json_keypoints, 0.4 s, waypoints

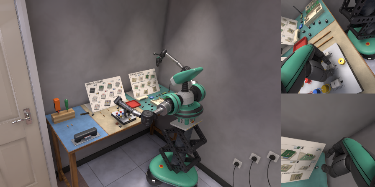R 672 -238 345, 2 1 -100, 87 -49 1, 11, tips 15 29 125, 15 65 126, 6 43 74, -10 40 66, -22 39 59. L 346 458 49, 0 0 -100, -5 100 0, 2, tips 16 -34 125, 16 -59 126, 7 -45 63, -10 -43 56, -22 -42 51. Base. Camera -818 1413 1065, 65 -61 -45, -65 -75 8
{"right": {"points": [670.0, -239.7, 464.5, 658.7, -230.8, 344.4, 685.5, -245.7, 344.7], "thumb": [14.9, 28.6, 124.6], "index": [15.3, 65.1, 125.5], "middle": [6.4, 43.3, 74.3], "ring": [-9.9, 39.9, 65.7], "little": [-21.5, 39.3, 59.5]}, "left": {"points": [346.9, 458.0, 169.5, 345.8, 469.4, 49.5, 347.0, 447.0, 49.5], "thumb": [15.8, -34.3, 124.5], "index": [16.0, -58.7, 125.5], "middle": [6.6, -44.9, 62.9], "ring": [-10.1, -43.0, 55.9], "little": [-22.0, -42.0, 51.1]}, "base": [0.0, 0.0, 0.000]}

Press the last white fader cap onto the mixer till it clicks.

{"right": {"points": [670.1, -239.6, 464.6, 658.6, -230.6, 344.5, 685.8, -245.8, 344.7], "thumb": [15.0, 29.1, 124.6], "index": [14.7, 64.4, 125.5], "middle": [6.2, 43.3, 74.1], "ring": [-9.9, 39.9, 65.8], "little": [-21.0, 39.1, 59.3]}, "left": {"points": [346.4, 458.2, 175.5, 345.4, 468.5, 55.5, 346.4, 448.5, 55.5], "thumb": [15.8, -41.6, 122.5], "index": [17.0, -51.7, 123.5], "middle": [6.6, -44.9, 63.9], "ring": [-10.1, -43.0, 56.9], "little": [-21.0, -41.0, 52.1]}}
